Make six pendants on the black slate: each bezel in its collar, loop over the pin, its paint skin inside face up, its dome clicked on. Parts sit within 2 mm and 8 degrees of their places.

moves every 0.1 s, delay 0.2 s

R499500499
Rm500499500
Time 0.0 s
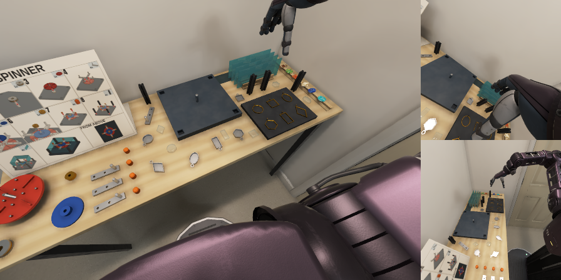C558 R539553352500600500467500594081t513490603i518589604m503590605r489590602l476588586e594510282

Ri498500500m500484499r500491501l500498501
Ri496500500m500463488r500464495l502480506
Ri496500500m501452468r502446473l505455497
Ri497500500m502463463r502455456l506448474
Rm502483472l504465460
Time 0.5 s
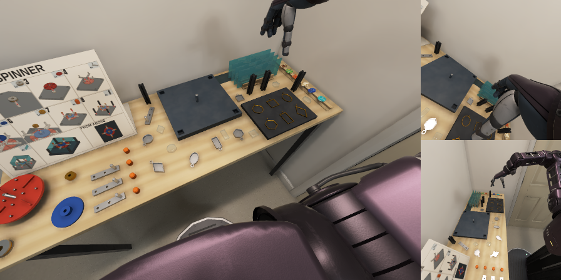C558 R539553352500600500467500594074t513490603i515589604m503564600r489568602l477577590e594510282

hold
Rm500498494l500499486
Rm500499496r500500498l501500498
R500500500r500500498l501500498
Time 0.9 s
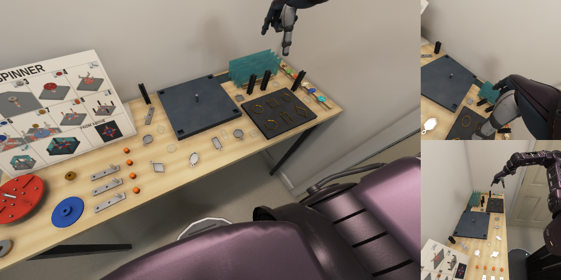C558 R539553352500600500467500594061t513489603i513589604m505537567r491533560l482532555e594510282

R504503500
R511510500499501500500r500500498
R519518499498501501500l500500499
R524527498497500502500
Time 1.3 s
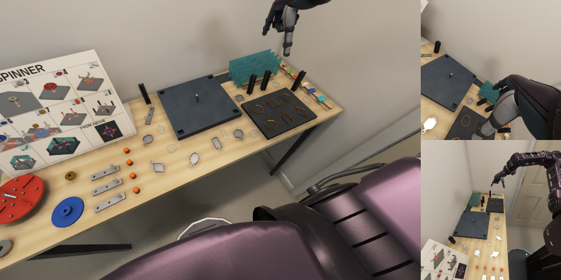C558 R541554352500600500467500594061t513489603i513589604m505536563r491533558l483532551e595511282

R526536496496499502500r500500499
R524546494494498502500
R517555491493496503500r500501499
R506564488492493503500e515562501
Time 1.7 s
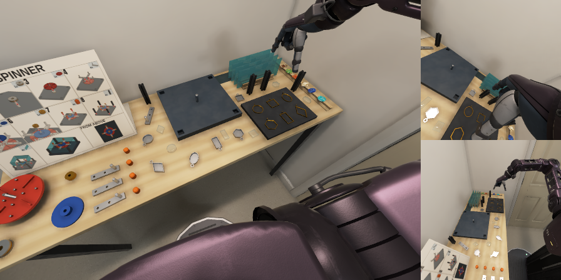C558 R550566351497600495467504594061t513489603i513589604m505536563r491533556l482532550e602522280

R491568486492489504500e508569506
R476569484493485504500e499572510
R460568480494481505500e490575512
R444560479495477505500e481569517
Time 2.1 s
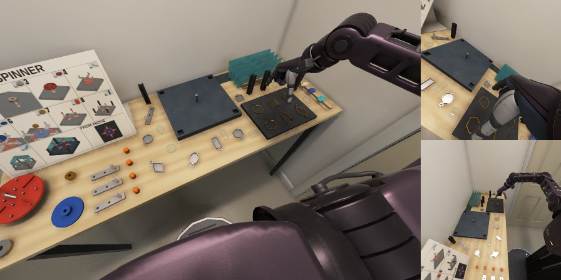C558 R551592346493598484456512589061t513489603i513589604m505536563r492534556l482532550e608546281

R433553476497475505500e472564520
R426542474499473505500e464558522
R424532471501473505500e460550521
R426522471503473505500e458541521
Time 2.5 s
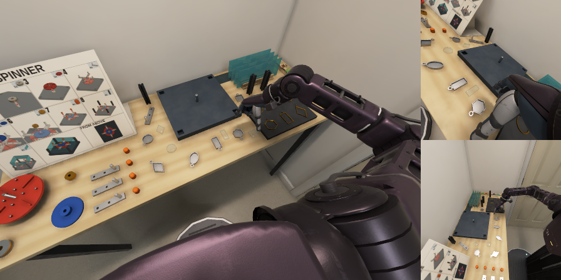C558 R529616337493597476429512569061t513489603i513589604m505536563r492534556l482532550e601574288

R431514470505474505500e458533519
R440507472505477504500e461525517
R450502475505481503500
R461500480505485503500
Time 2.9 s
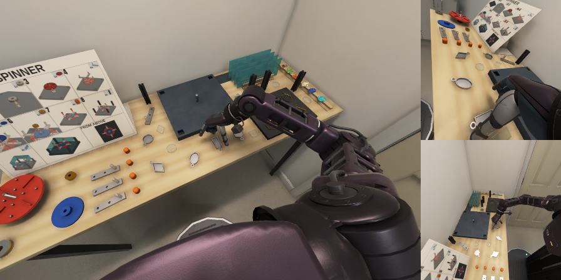C558 R504624327496597477410506543061t513489603i513589604m505536563r492534556l482532550e584592296

R474499486504490502500
R487500492502494501500
hold
R499500499
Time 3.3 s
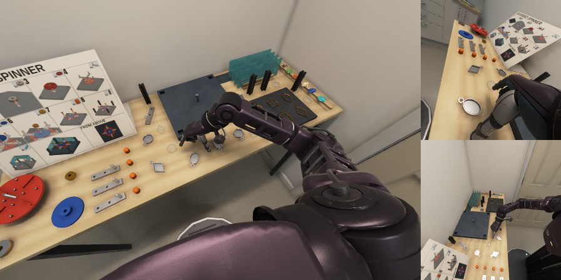C558 R488624319497598483402501522061t513489603i513589604m505536563r492534556l482532550e572598301

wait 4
R499499499
hold
hold
hold
R499508499t500507501i499493501e504497500
R499517499t500511498i499489497e506496500
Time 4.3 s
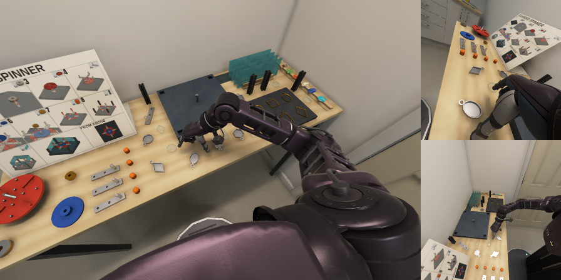C558 R486624318497599483402500520061t513489603i513589604m505536563r492534556l482532550e571598301

R499520499t500511495i500487492e505498498
R499516499t500512489i500487487
R499509499t500511488i501490489
Rt500510493i500495496
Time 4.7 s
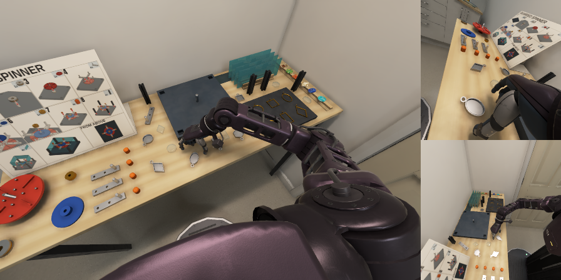C558 R486630318497599483402500520044t513500602i512577602m505536563r492534556l482532550e572598301

Rt500510498i501493499m500500498r500500499l500501499
Rt500501499i500497500m500500499r500500499l500501500
Rt500501498i500498499r501500500
Rr500500501
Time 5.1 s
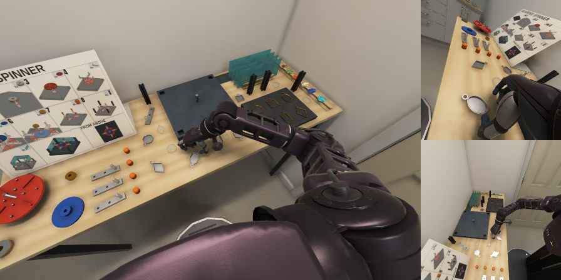C558 R486632318497599483402500520027t513512592i513567593m505536563r492534556l482532550e572598300

R500503496t500503499i500498499
R500510491500499501500t500501500i500500499
R500514488500498501500
R499513490500498500500i500501500
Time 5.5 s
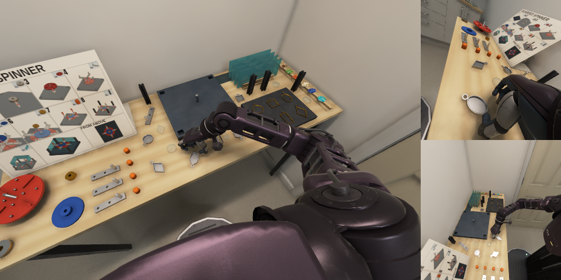C558 R486632317497599483402500520024t513513591i513565592m505536562r492534556l482533550e572598300

R499511494
R499511496
R499509497
hold
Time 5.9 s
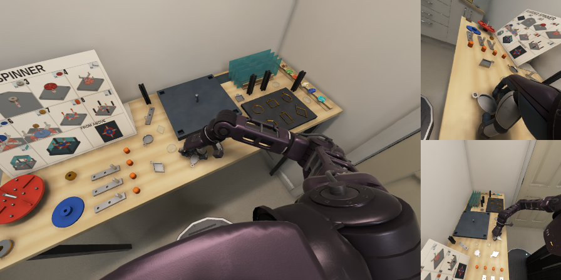C558 R486637314496598483402500518024t513514591i513565591m505536562r492534556l482533550e573601298

hold
R498507498t501499501
R498507498499500500500i500500501
hold
R498503497
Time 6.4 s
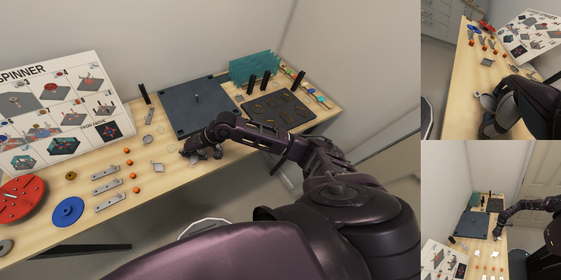C558 R486638314497599484402500518023t513515590i513565591m505536562r492534556l482533550e573601298

R498499497t502504501i501495501
R499498497
Rt501504500i500495500
Ri500495500
Rt499498499i500498499r500500499
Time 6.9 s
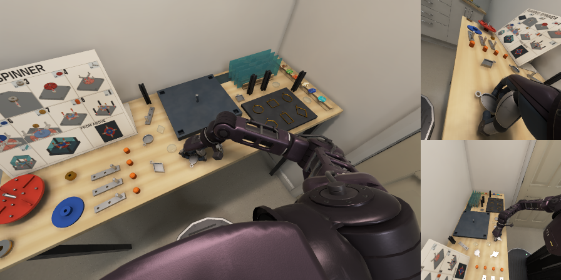C558 R486638313497598483402500518019t514517591i514561592m505536562r492534556l482533550e573601297

Rt500501499i501496498m500500499r500500498l500500499
Rt500505498i501494497m500500497r500500497l500500498
Rt501507499
Rt501508498i501493498m500500497r500500498l501500498
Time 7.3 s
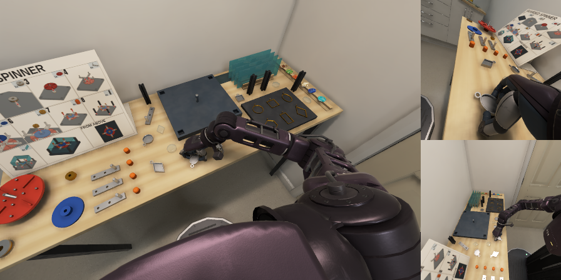C558 R486638313497598483402500518018t514517590i514558591m505536561r492534555l482533550e573601297

Ri501492498m500500497r500500498l501500498
Rr500500498
Rt500507498m500500497r500500498l500500498
Rr500500498l500500498
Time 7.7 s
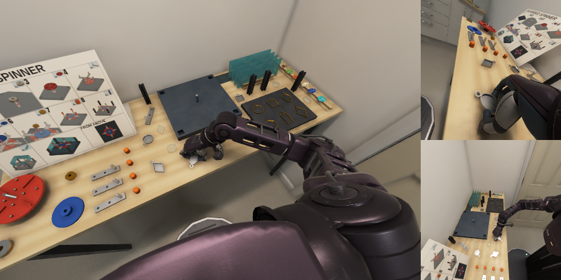C558 R486638313497598483402500518016t514519590i514559591m505536557r492534552l482533547e573601297

hold
R503496503500503500500m500500498r500500498l500500498
R512489509500509500500
R524485517500518500500
R536486525500526500500m500501499r500501499l500501499
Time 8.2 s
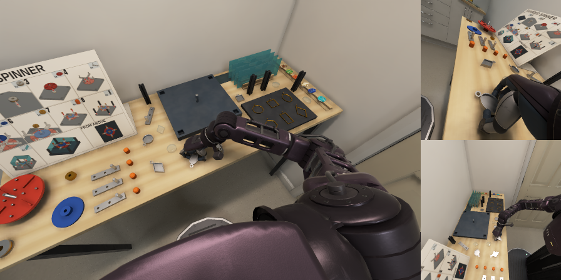C558 R487637313496598483402500519016t514519591i514559592m505536555r492533550l482533545e574600297

R544490531500531500500
R547493534500533500500
R547495534500534500500
R546496534500534499500r500501499l500501499
